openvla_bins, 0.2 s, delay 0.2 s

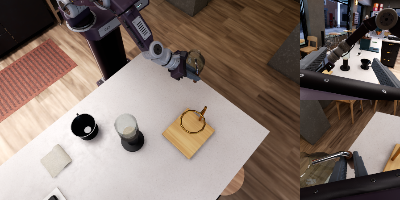R 210 -108 935, 77 30 57, -4 90 -44, 17. L 97 -472 845, -39 86 -33, -89 -27 36, 110. Camera 1849, -4 -44 -90

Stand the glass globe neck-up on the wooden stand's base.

130 141 118 129 140 154 0 128 128 128 128 128 128 255
